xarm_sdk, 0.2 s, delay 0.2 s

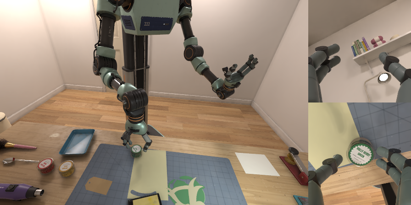R 455 -360 57, 0 0 -100, -85 -53 0, 58, tips 0 -38 146, 12 37 147, -12 37 147. L 603 76 395, 32 -46 83, -37 -87 -34, 67, tips 0 43 146, 12 -42 147, -12 -42 147. Camera 828 -587 542, -66 55 -51, 62 78 4
right.set_servo_cartesian([454.8, -359.5, 57.4, -179.9, 0.1, -58.0])
right.set_gripper_position(392)
right.move_thumb(0.0, -38.4, 145.9)
right.move_index(11.5, 36.9, 146.6)
right.move_middle(-11.5, 36.8, 146.7)
left.set_servo_cartesian([602.6, 75.9, 395.1, -22.1, -26.6, 167.3])
left.set_gripper_position(453)
left.move_thumb(0.0, 42.6, 145.8)
left.move_index(11.5, -41.7, 146.7)
left.move_middle(-11.5, -41.7, 146.8)

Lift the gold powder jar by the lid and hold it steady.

right.set_servo_cartesian([441.3, -390.8, 90.0, -179.1, -0.8, -56.4])
right.set_gripper_position(470)
right.move_thumb(0.0, -43.8, 145.9)
right.move_index(11.5, 42.7, 146.6)
right.move_middle(-11.5, 42.6, 146.7)
left.set_servo_cartesian([602.7, 76.1, 395.0, -22.0, -26.6, 167.3])
left.set_gripper_position(457)
left.move_thumb(0.0, 43.4, 145.9)
left.move_index(11.5, -42.5, 146.8)
left.move_middle(-11.5, -42.1, 146.8)
